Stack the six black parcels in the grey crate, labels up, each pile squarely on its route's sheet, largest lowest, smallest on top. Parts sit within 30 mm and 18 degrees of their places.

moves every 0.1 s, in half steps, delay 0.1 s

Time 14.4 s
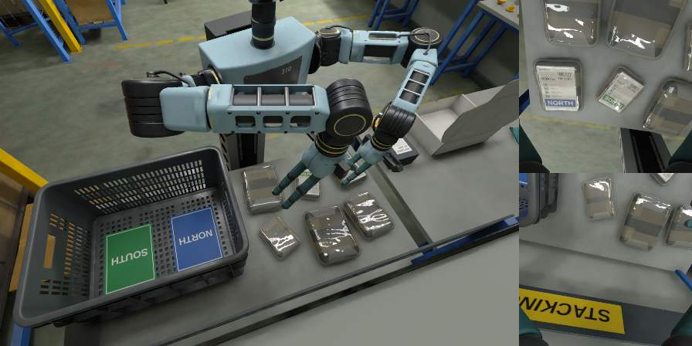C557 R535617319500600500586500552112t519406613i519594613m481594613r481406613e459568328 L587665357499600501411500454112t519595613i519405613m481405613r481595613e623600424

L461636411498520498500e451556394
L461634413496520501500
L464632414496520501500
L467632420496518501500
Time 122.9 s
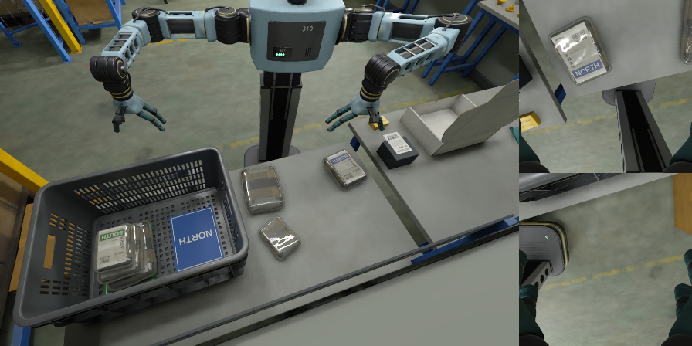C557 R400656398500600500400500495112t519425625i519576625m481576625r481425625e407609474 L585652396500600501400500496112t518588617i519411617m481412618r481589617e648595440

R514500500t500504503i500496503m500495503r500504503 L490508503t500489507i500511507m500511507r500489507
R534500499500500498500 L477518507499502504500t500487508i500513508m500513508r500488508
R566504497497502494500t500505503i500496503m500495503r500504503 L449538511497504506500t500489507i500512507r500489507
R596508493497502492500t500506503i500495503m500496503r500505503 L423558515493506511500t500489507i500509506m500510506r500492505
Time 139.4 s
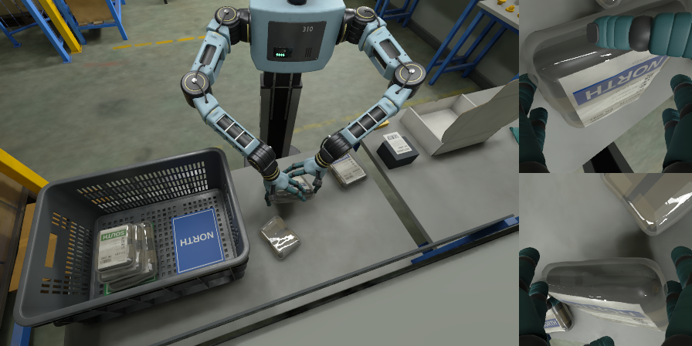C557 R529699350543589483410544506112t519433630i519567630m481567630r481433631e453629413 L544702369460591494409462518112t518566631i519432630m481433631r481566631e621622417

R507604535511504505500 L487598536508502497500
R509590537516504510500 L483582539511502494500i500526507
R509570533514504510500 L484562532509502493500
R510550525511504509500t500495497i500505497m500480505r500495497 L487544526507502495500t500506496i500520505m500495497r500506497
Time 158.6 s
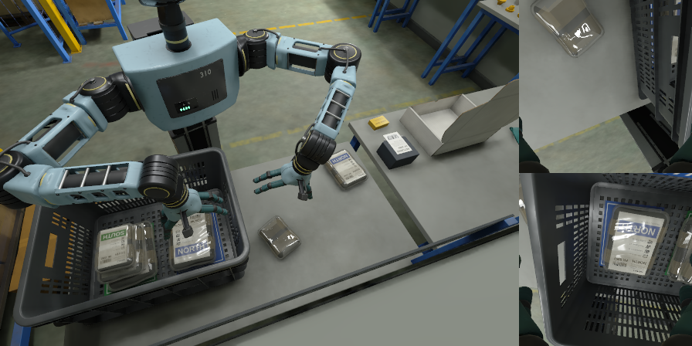C557 R458652312507600502410507458112t519420623i519579623m481579623r481421622e379604313 L524667342472596498404472493112t518588618i519412617m481413618r481589617e563605413

R465502511 L622570604502482488500e523516610
R485500506499492506500 L623570602504482487500e517522607
L621570600504484485500e510522598
L619568598504484485500e502520589
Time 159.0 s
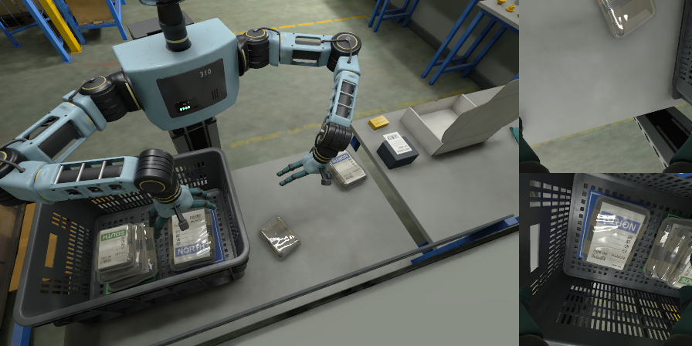C557 R452652313500600500414500448112t519420623i519579623m481579623r481421622e376603314 L545678359478598496404478483112t518588618i519412617m481413618r481589617e568607433

L617568601504482485500e496516585
L619568600504482485500
L621570602504482485500
L621570602504482487500
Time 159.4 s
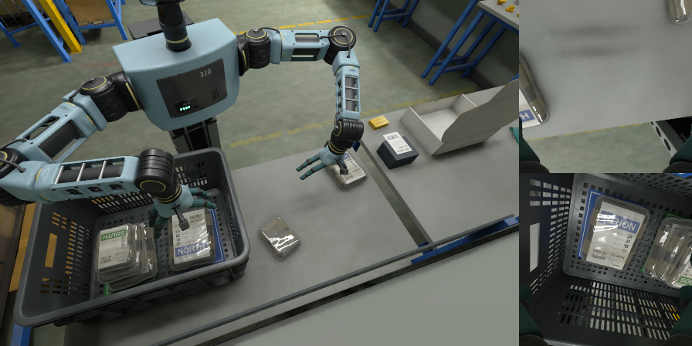C557 R452652313500600500415500448112t519420623i519579623m481579623r481421622e376603314 L565690375486599496405485473112t518588618i519412617m481413618r481589617e568611448

L623570602506482487500
L621570600506482487500
L619572598506482485500
L612574593504482485500
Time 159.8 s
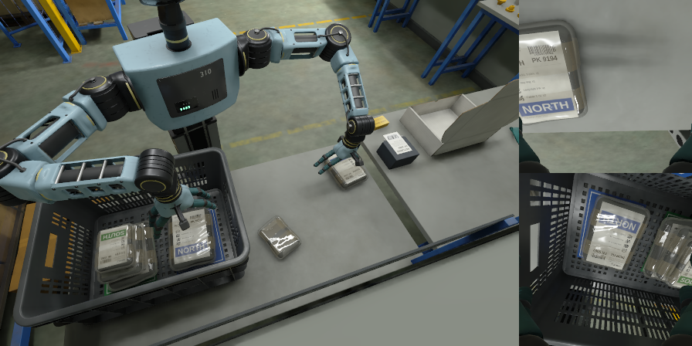C557 R452652313500600500415500448112t519420623i519579623m481579623r481421622e376603314 L585702391492600498407492463112t518588618i519412617m481413618r481589617e566613457

L596576579504486487500
L576574564503488490500
L548562540
L525548521
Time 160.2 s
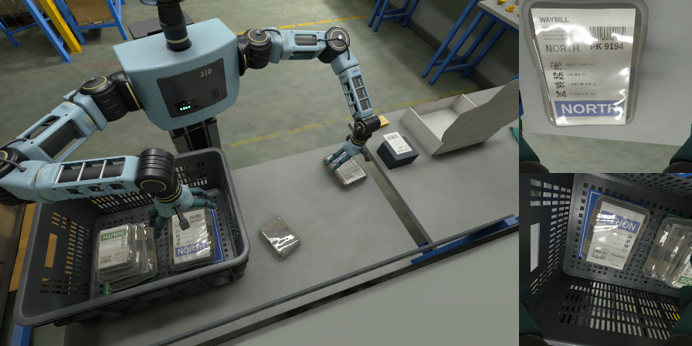C557 R452652313500600500415500448112t519420623i519579623m481579623r481421622e376603314 L601714404498600499410498456112t518588618i519412617m481413618r481589617e566616458

R496500501 L509528507
L502514502502500498500
hold
hold
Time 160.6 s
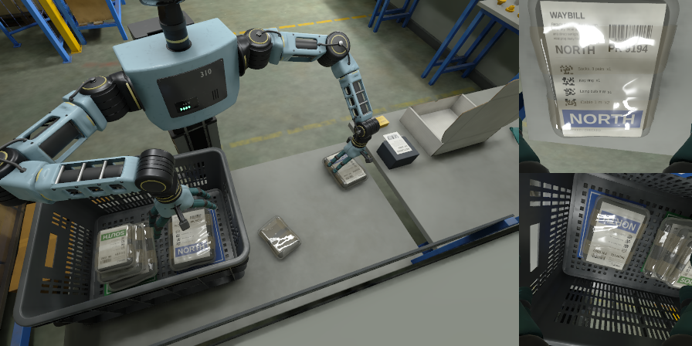C557 R452652313500600500415500448112t519420623i519579623m481579623r481421622e376603314 L603719406500600500411499455112t518588618i519412617m481413618r481589617e566618455

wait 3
R496500501 L496496499
hold
L496496499
R496500501
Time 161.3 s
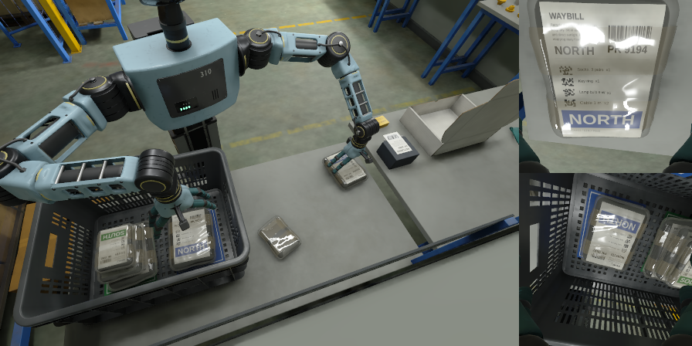C557 R452652313500600500415500448112t519420623i519579623m481579623r481421622e376603314 L603719405500600500411500455112t518588618i519412617m481413618r481589617e567618455

hold
hold
L494510503e503496490
L493524505
L493544507
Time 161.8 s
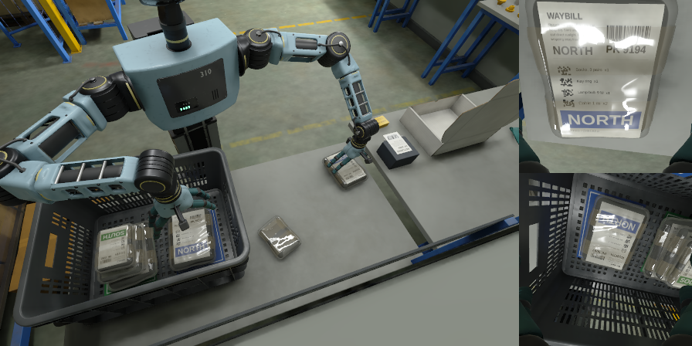C557 R452652313500600500415500448112t519420623i519579623m481579623r481421622e376603314 L603720405500600500411500455112t518588618i519412617m481413618r481589617e567618454

L495558507
L497556505498502498500
L498544502
hold
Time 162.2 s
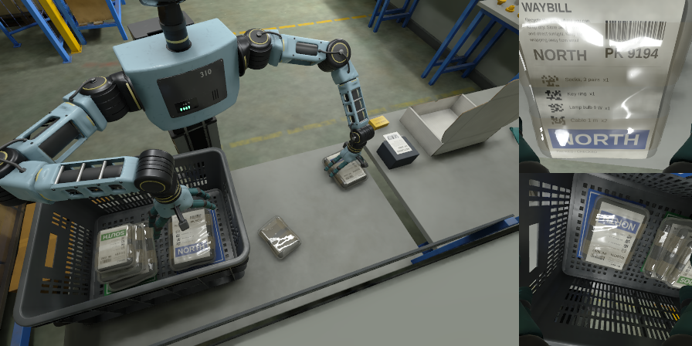C557 R452652313500600500415500448112t519420623i519579623m481579623r481421622e376604314 L602729406500600500411500455112t518588618i519412617m481413618r481589617e567621450

L496510501500500500500
hold
Lt500493504i500507504m500507504r500493504
Lt500487508i500513508m500513508r500487508
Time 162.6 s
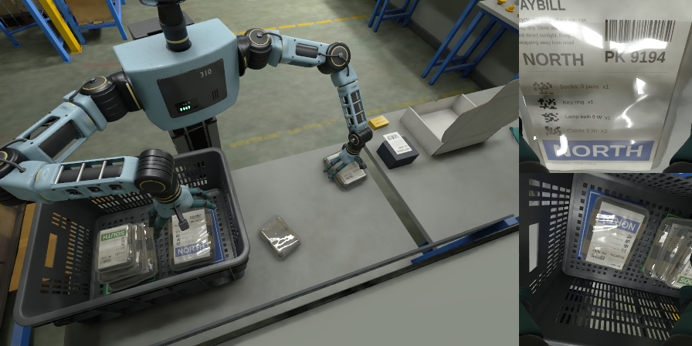C557 R452652313500600500415500448112t519420623i519579623m481579623r481421622e376604314 L602731406500600500410500456112t518588618i519412617m481413618r481589617e567622448

Lt500487508i500513508r500487508
L498498500t500489507i500498499m500498499r500489507
Lt500499500i500501500m500500499
Lt500492503i500517507m500517507r500488505
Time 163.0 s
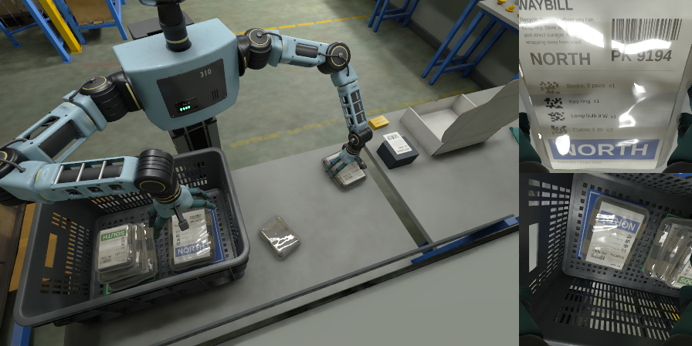C557 R452652313500600500415500448112t519420623i519579623m481579623r481421622e376604314 L602731406500600500410500456112t518576625i519418622m481418622r481577625e567622448

Lt500484506i500535513m500535513r500476508
Lt500476508i500544512m500545512r500464509
Lm500543511
Lt500476508m500541511
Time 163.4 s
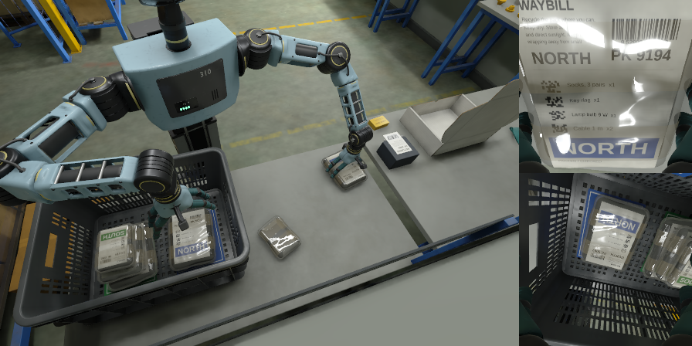C557 R452652313500600500415500448112t519420623i519579623m481579623r481421622e376604314 L602731406500600500410500456112t518576625i519422623m481422623r481576625e567622448

hold
Lm500542511
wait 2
R490498497 L496490501
R477498493 L496474501
R452498487 L496442501
R427498482 L492410497
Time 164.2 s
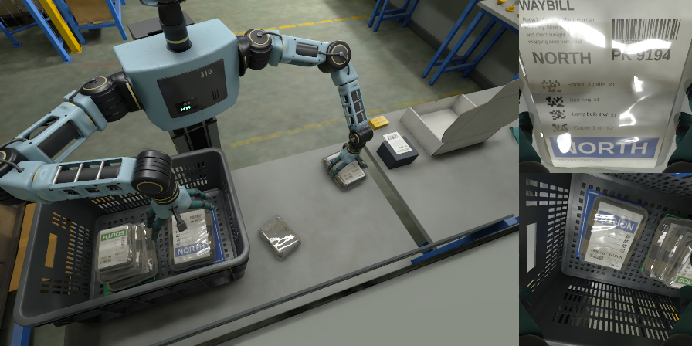C557 R450652312500600500415500448112t519420623i519579623m481579623r481421622e374604315 L602729406500600500410500456112t518575625i519422624m481423624r481576625e567622449

R402500475 L474386489
R389500471 L455378480r500466509
R391500469 L428386464
R401500471 L406400451500498500500
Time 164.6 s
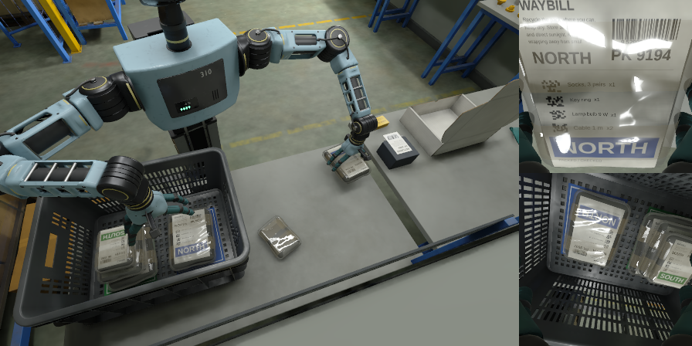C557 R435652308501600500415500448112t519420623i519579623m481579623r481421622e362605321 L598712404500600500410500456112t518575625i519422624m481423624r481576625e566615459

R424500478 L386412437
R447500485 L375418433
R471500492 L369422432500498502500
L369424430500498502500
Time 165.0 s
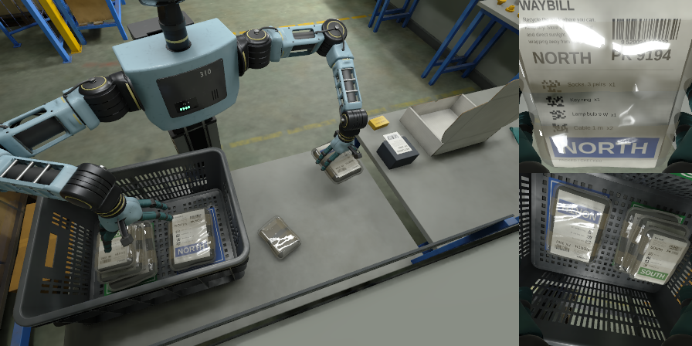C557 R423652305501600500415500448112t519420623i519579623m481579623r481421622e352607329 L580697394501600499411500455112t518575625i519422624m481423624r481576625e564613464

R494498501 L367424430500498502500e518486455
L367426430500498502500e518484439
L363424428500498502500e517480423
L361424429500498502500e517476409
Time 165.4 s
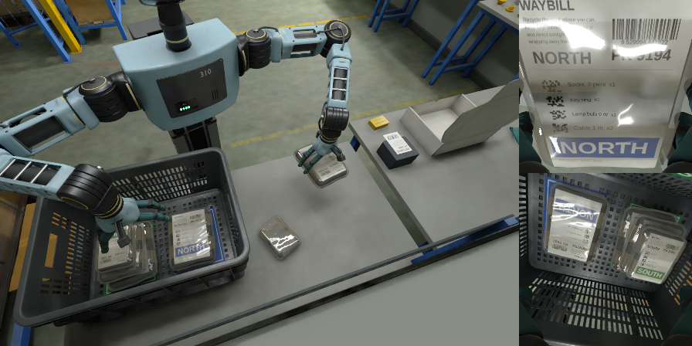C557 R423652304500600500415500448112t519420623i519579623m481579623r481421622e351607330 L559685383501600500412500453112t518575625i519423624m481423624r481576625e566611458

L361422429500498502500e513470393
L363422430e505468380
L365424430500498502500m500542511r500467509e499464377
L365426432500498502500e485464367
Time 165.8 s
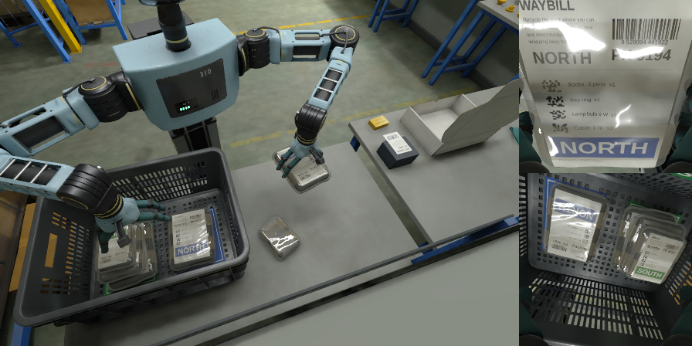C557 R422652304500600500415500448112t519420623i519579623m481579623r481421622e351607330 L537673371501600500412501452112t518575625i519423624m481423624r481576625e569607442

L365428432e475458368
L365432432500498502500
L363442428
L361456429498498502500
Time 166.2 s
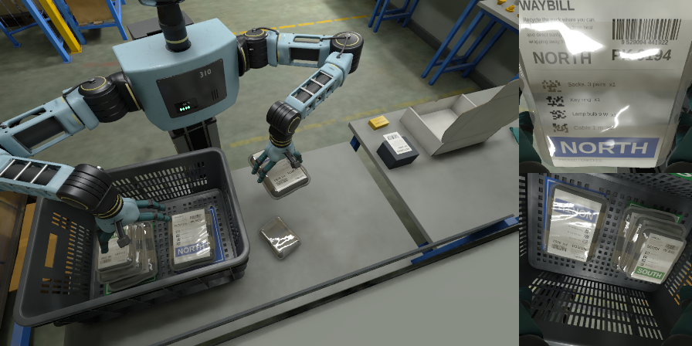C557 R422652304500600500415500448112t519420623i519579623m481579623r481421622e351607330 L516662359501600500413501451112t518575625i519423624m481423624r481576625e565600421

L356472425498498502500
L356484425
L363492432498498502500
L379496440
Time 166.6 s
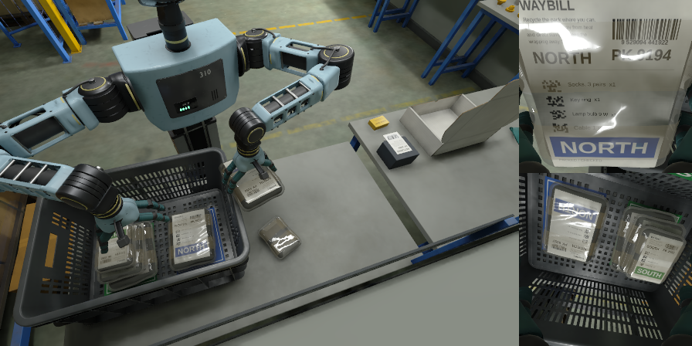C557 R422652304500600500415500448112t519420623i519579623m481579623r481421622e351607330 L493657347501600501414501450112t518575625i519423624m481423624r481576625e553597398

L407498456
L435498471t500475508i500542510r500468509
L466498487
L485498496
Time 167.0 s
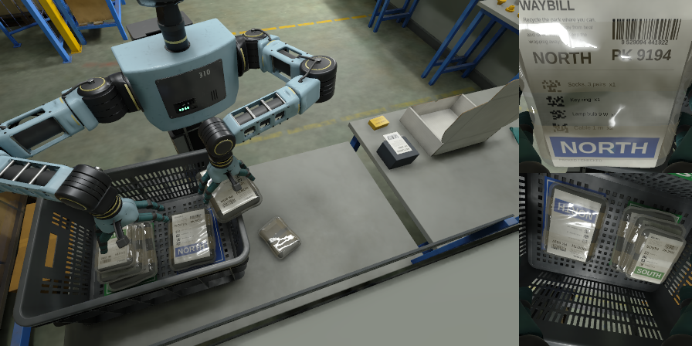C557 R422652304500600500415500448112t519420623i519579623m481579623r481421622e351607330 L478657339500600500414500449112t518576625i519423624m481423624r481576625e540597386

L496498501
hold
hold
hold
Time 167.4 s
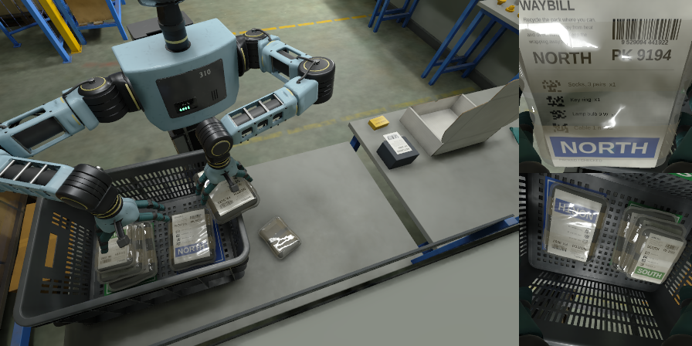C557 R422652304500600500415500448112t519420623i519579623m481579623r481421622e351607330 L477657339500600500414500449112t518576625i519423624m481423624r481576625e539597385

hold
R503498504 L501498506
R505498505 L503498506
L503498506
hold
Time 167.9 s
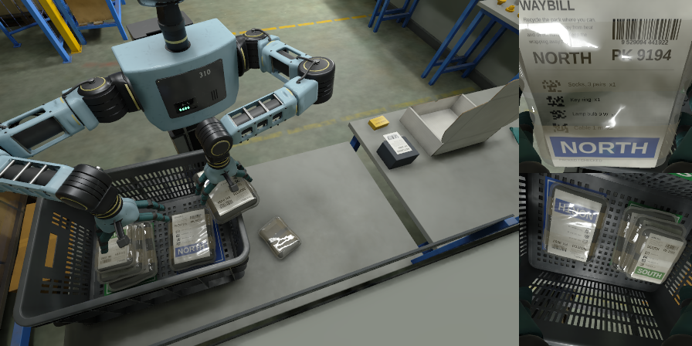C557 R422652304500600500415500448112t519420623i519579623m481579623r481421622e351607329 L477657339500600500414500449112t518576625i519423624m481423624r481576625e539597385

Lr500469509
L501498504
hold
B500500499
B501496491
B502489474
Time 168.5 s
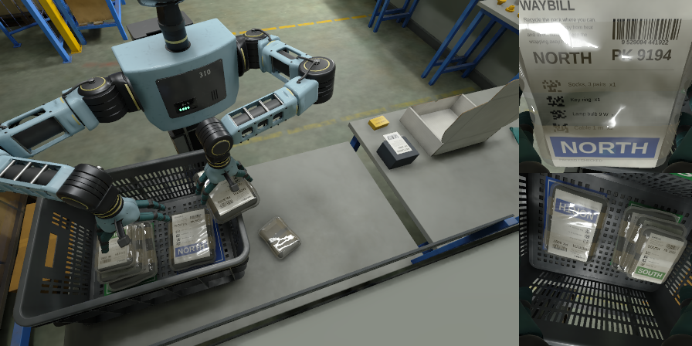C557 R423652304500600500415500448112t519420623i519579623m481579623r481421622e351607329 L477657339500600500414500449112t518576625i519423624m481423624r481576625e539597385

B502481456
B502476443
B503473438
B503475441
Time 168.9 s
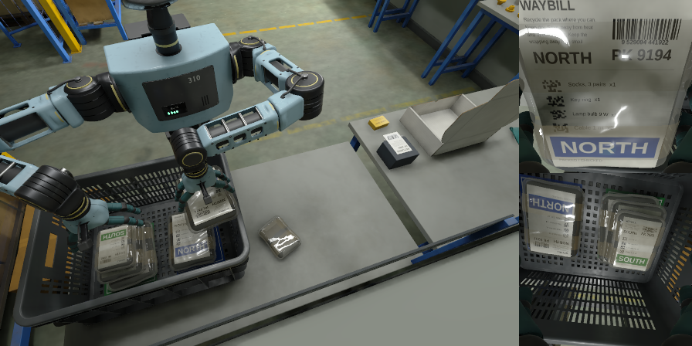C557 R401652303500600500408500460112t519420623i519579623m481579623r481421622e336607336 L460657330499600500408499461112t518576625i519423624m481423624r481576625e529597370

B502480453
B501489472
hold
hold
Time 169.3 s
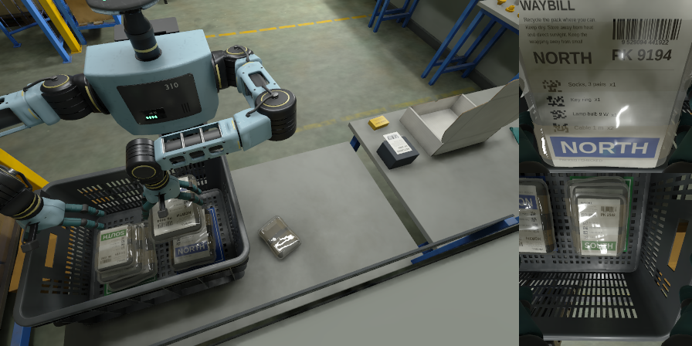C557 R380652304501600500404501470112t519420623i519579623m481579623r481421622e318607346 L442657324500600500404500472112t518576625i519423624m481423624r481576625e514597354

hold
R498500500 Lt500474508m500542510r500470509
hold
hold
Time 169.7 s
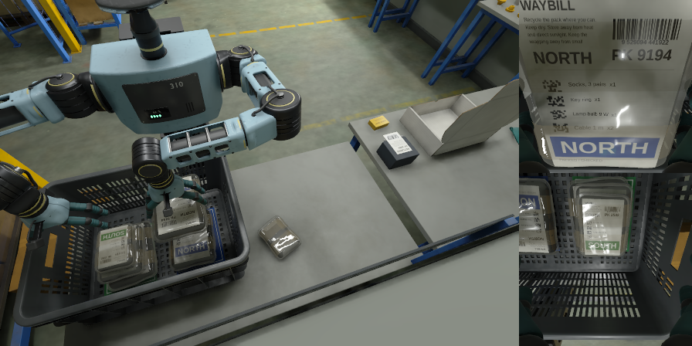C557 R382652304500600500404500470112t519420623i519579623m481579623r481421622e318607346 L444657325499600500404499472112t518576625i519423624m481423624r481577625e514597354

hold
hold
hold
hold
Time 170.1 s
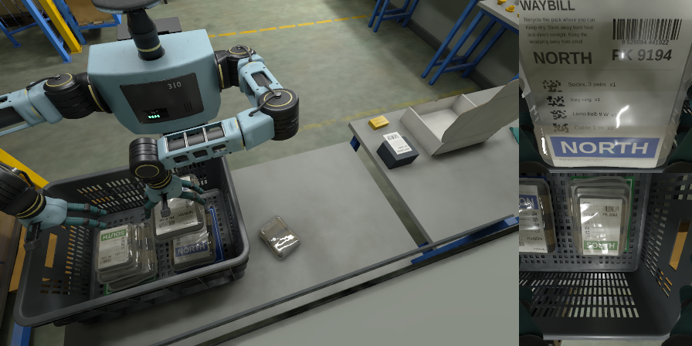C557 R381652304500600500404500470112t519420623i519579623m481579623r481421622e318607346 L443657324500600500404500472112t518576625i519423624m481423624r481577625e514597354

hold
hold
hold
L503508504
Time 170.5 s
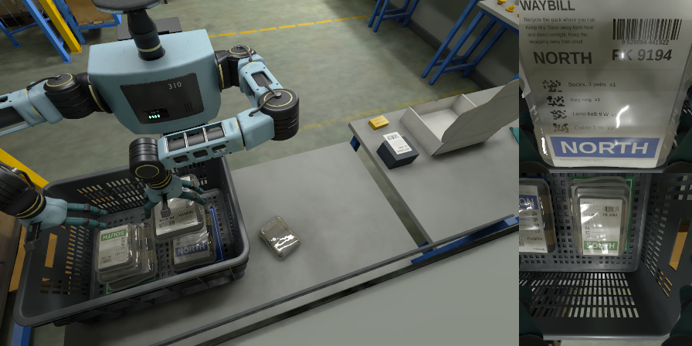C557 R381652304500600500404500470112t519420623i519579623m481579623r481421622e318607346 L443657324500600500404500472112t518576625i519423624m481423624r481577625e514597354

L501522504
L499550504
L496574503
L496602503
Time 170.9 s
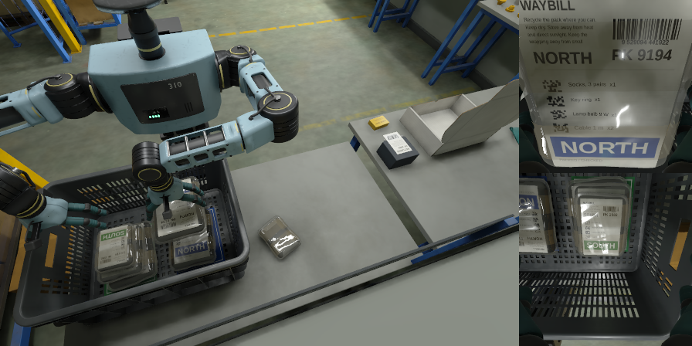C557 R382652304500600500404500470112t519420623i519579623m481579623r481421622e318607346 L443662325500600500404500472112t518576625i519423624m481423624r481577625e514598353

L494620503
L495632505500500500500
L495640505
L497642505
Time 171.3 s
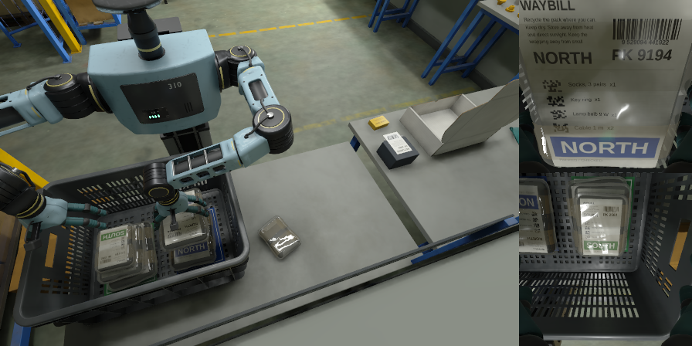C557 R382652304500600500404500470112t519420623i519579623m481579623r481421622e318607346 L442682324500600500404500472112t518576625i519423624m481423624r481577625e512607352

L496638503t500473509i500541510m500541510r500471509
L499624504
L501604504
L501580504
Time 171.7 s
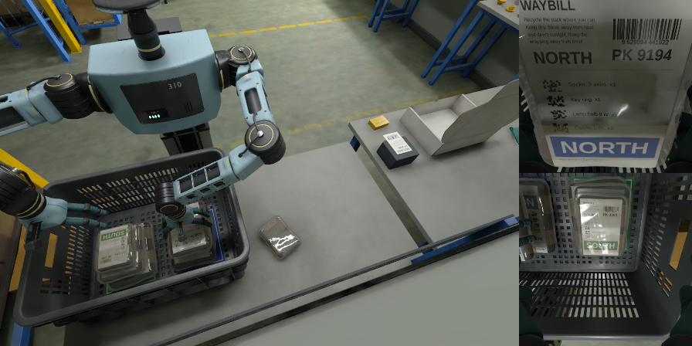C557 R382652304500600500404500470112t519420623i519579623m481579623r481421622e318607346 L441702324500600501404500472112t518576625i519423624m481423624r481577625e507619351

L502558502
L500536502
L501520504
L500508502
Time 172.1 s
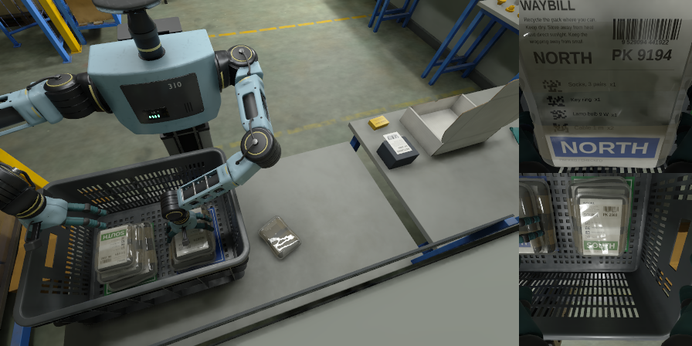C557 R382652304500600500404500470112t519420623i519579623m481579623r481421622e318607346 L441714325500600500404500472112t518576625i519423624m481423624r481577625e505626351

hold
hold
hold
Lt500486506i500520508m500520508r500486506
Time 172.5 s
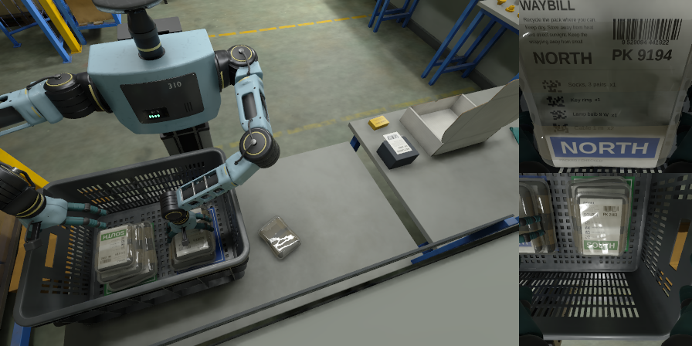C557 R382652304500600500404500470112t519420623i519579623m481579623r481421622e318607346 L441715325501600500404501472112t518576625i519423624m481423624r481577625e504626351

L502498502t500499500i500499500m500499500r500499500
L503496504t500502498i500498498m500498498r500502498
L502492502t500504497i500496497m500496497r500504497
L502482502t500511494i500491494m500490494r500511493
L500470502t500511494
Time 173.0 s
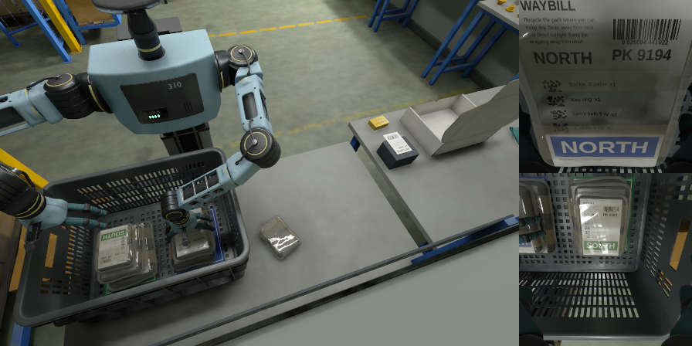C557 R382652304500600500404500470112t519420623i519579623m481579623r481421622e318607346 L441715325500600500404500472112t518579622i519420622m481420622r481579623e504626351

L501446504t500507496r500507496
L501422504
L501394504
L502374502
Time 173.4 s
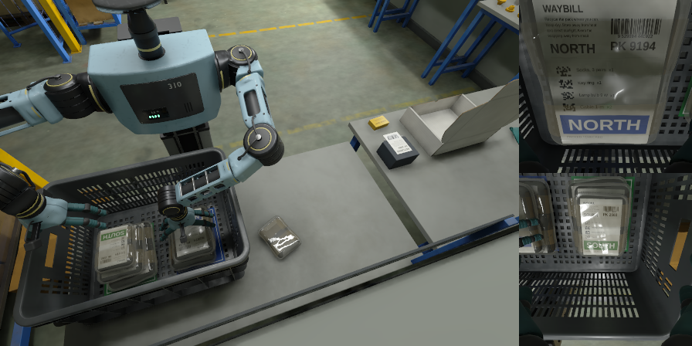C557 R382652304500600500404500470112t519420623i519579623m481579623r481421622e318607346 L441705325500600500404500472112t518588617i519413618m481411617r481588617e507622351

L500360502
Re502502498 L502354502m500501500e516422502
L501352504
L501354504
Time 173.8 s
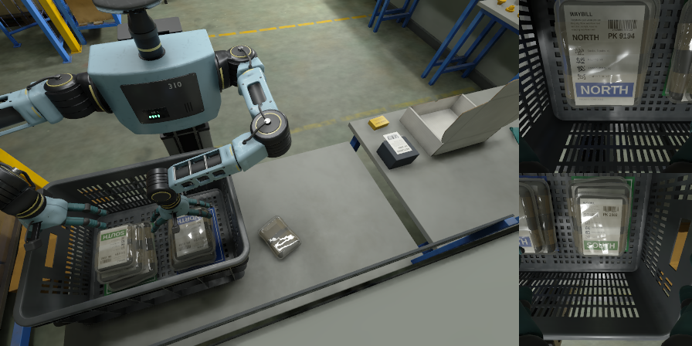C557 R382652304500600500404500470112t519420623i519579623m481579623r481421622e318607346 L441683324499600499404499472112t518588617i519413618m481411617r481588617e511611351

L501366504
L501384504
L503414504m500499499
L502442502
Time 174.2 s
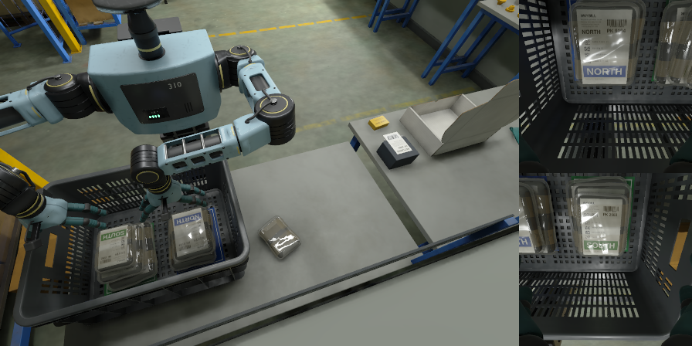C557 R382652304500600500404500470112t519420623i519579623m481579623r481421622e318607346 L441662325500600499404499472112t518588617i519413618m481413618r481588617e512600352

L502468502
hold
hold
hold
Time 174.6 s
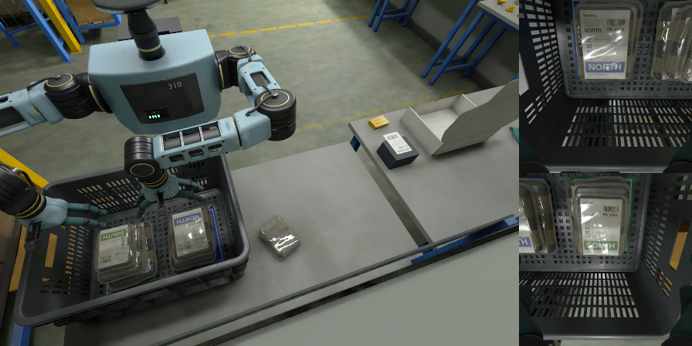C557 R382652304500600500404500470112t519420623i519579623m481579623r481421622e318607346 L441656325500600500404500472112t518588617i519413618m481413618r481588617e512597353

hold
L511498505500498500500t500487508i500511507m500512507r500487508
L525496507t500495503i500507505m500507505r500493505
L556494508500494500500t500497502i500504502m500504502r500496502
L587492512500492500500t500495503i500502501m500504503r500498501
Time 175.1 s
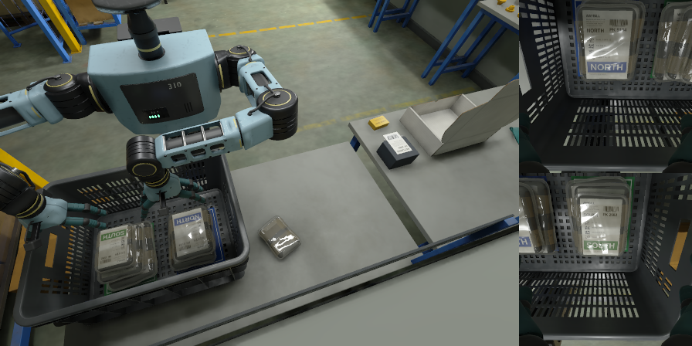C557 R381652304500600500404500470112t519420623i519579623m481579623r481421622e318607346 L442656325500600500404500471112t518581622i519419622m481419622r481582622e514597353

L623492515500488500500t500497502i500505503m500505503
L648492520500484500500r500497502
L665492521500482498500t500497502i500504502m500504502r500495503
L669494523502482498500t500488505i500514506m500515506r500484507
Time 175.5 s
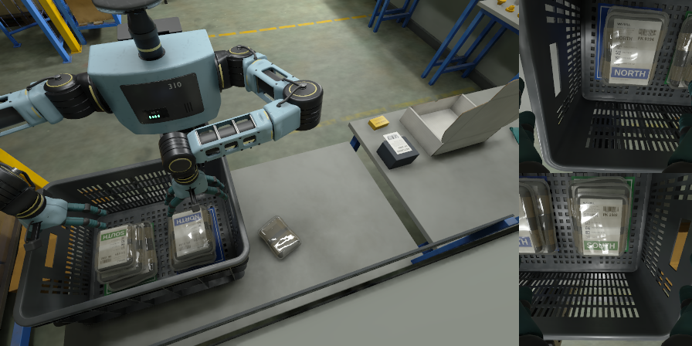C557 R382652304500600500404500470112t519420623i519579623m481579623r481421622e318607346 L462655327499600500407499464112t518579624i519423625m481424625r481580623e528597361

L667498521502484498500t500498501i500501501m500501501r500498501e598506607
L660504520502484498500i500498499m500497499r500501500
L654520521500484498500
L648538520502484498500
